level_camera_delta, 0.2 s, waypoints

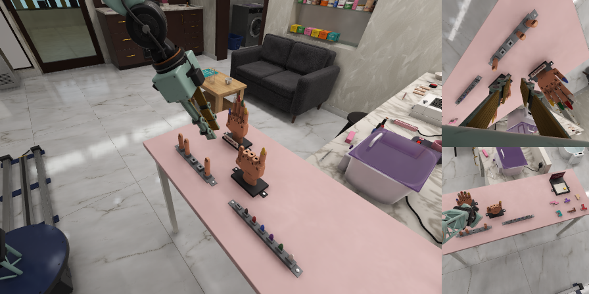R -19 398 555, 42 90 8, 24 -20 95, 32. Camera 1395, 2 65 76, 100 -3 0

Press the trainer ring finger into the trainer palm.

R490504505483474504500
